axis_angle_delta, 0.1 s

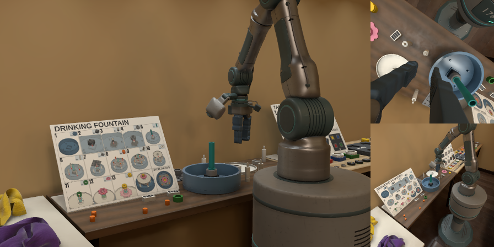R 415 -160 169, 0 1 -100, -9 100 1, 33. Base. Camera -618 1073 470, 73 -67 -14, -68 -74 -1

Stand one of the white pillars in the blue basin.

position: -1.2 -4.5 -2.3; rotation: -0.39 0.14 0.91 1.6
base: 0.0 0.0 0.0
